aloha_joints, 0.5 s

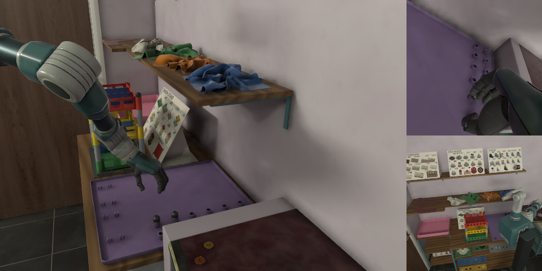R joints 71 70 -123 107 13 -55 121, 430 -376 121, 2 1 -100, 79 -61 1, 41, tips 15 19 124, 21 75 126, 3 75 125, -12 75 122, -28 77 109. Torso joints 881. Base. Camera -66 -1144 679, 64 67 -38, 73 -69 1
[1.242, 1.226, -2.151, 1.868, 0.234, -0.953, 2.115, 0.43, 0.015, 0.019, 0.124, 0.021, 0.075, 0.126, 0.003, 0.075, 0.125, -0.012, 0.075, 0.122, -0.028, 0.077, 0.109, 0.881, 0.000, 0.000, 0.000]

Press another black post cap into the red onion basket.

[1.097, 1.250, -2.131, 1.705, 0.091, -0.774, 2.187, 0.43, 0.015, 0.019, 0.124, 0.021, 0.076, 0.125, 0.004, 0.075, 0.125, -0.012, 0.074, 0.122, -0.028, 0.077, 0.109, 0.880, 0.000, 0.000, 0.000]
